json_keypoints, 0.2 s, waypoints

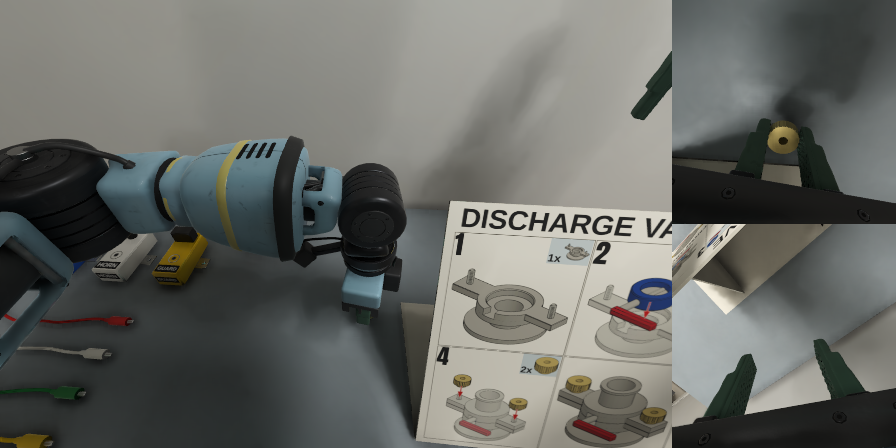R 536 -366 316, 0 0 -100, 44 90 0, 60. L 438 -30 36, -2 -5 -100, 98 -19 -1, 28. Base. Camera 219 5 424, 73 4 -69, 6 -100 0
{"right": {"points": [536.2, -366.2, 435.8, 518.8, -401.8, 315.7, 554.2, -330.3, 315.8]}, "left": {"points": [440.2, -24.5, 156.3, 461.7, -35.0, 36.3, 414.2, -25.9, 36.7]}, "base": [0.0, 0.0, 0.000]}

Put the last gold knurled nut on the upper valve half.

{"right": {"points": [536.9, -366.0, 435.8, 518.4, -401.5, 315.9, 554.5, -330.4, 315.7]}, "left": {"points": [454.2, -13.1, 180.6, 471.9, -16.7, 60.4, 433.2, -20.5, 61.1]}, "base": [0.1, -0.4, -0.001]}
